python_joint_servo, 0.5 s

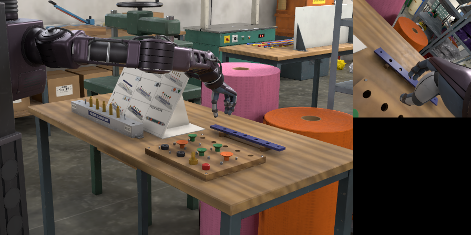R joints 111 89 -123 92 70 -45 34, 452 -511 113, 0 1 -100, 93 -36 0, 40, tips 13 13 105, 20 66 105, 5 66 105, -8 34 55, -18 33 50. Torso joints 640. Base. Camera -1038 -1154 550, 85 46 -27, 48 -88 0
arm.servo_j([1.941, 1.559, -2.149, 1.611, 1.220, -0.794, 0.596])
arm.gripper.move(0.040)
arm.move_thumb(0.013, 0.013, 0.105)
arm.move_index(0.020, 0.066, 0.105)
arm.move_middle(0.005, 0.066, 0.105)
arm.move_ring(-0.008, 0.034, 0.055)
arm.move_little(-0.018, 0.033, 0.050)
torso.move(0.640)
base.move(0.000, 0.000, 0.000)

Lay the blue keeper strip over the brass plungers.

arm.servo_j([1.626, 1.222, -2.140, 0.997, 1.759, -0.512, 0.193])
arm.move_index(0.020, 0.065, 0.106)
